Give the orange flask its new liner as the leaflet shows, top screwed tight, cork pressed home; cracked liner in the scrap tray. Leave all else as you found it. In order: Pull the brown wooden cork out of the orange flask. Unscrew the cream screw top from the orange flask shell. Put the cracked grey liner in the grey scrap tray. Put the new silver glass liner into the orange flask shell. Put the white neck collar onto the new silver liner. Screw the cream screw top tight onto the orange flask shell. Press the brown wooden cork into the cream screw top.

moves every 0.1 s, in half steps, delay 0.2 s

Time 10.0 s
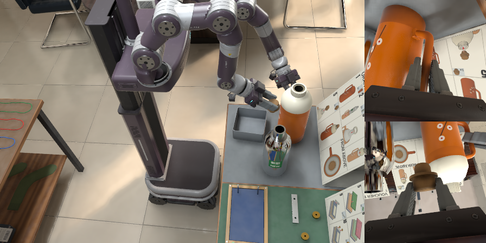C552 R551771463577563493510500600040e511666466 L590805499535562430589500545020e535710549

R444590472500510500500
R452592469500512500500
R460594466498512501500
R470596464498512501500
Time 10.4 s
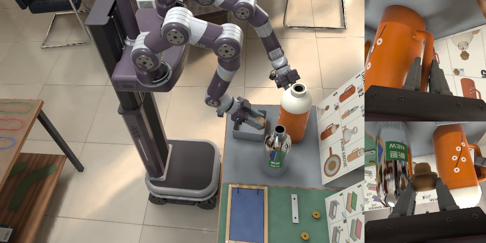C552 R540791456577563487517500598040e513688460 L590805499535563430589500545020e535710549

R477598465500512500500
R487594465501512502500
R496586467499512503500
R500566474499508503500
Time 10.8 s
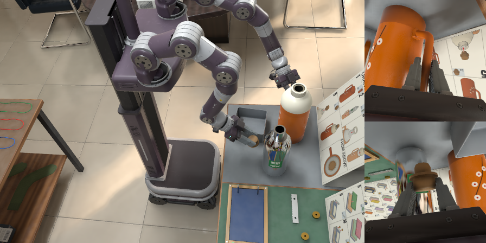C552 R535810449576563481525500597040e509710454 L590805499535563430589500545020e535710549

R501542483500506500500
R502518492
R501504497
hold
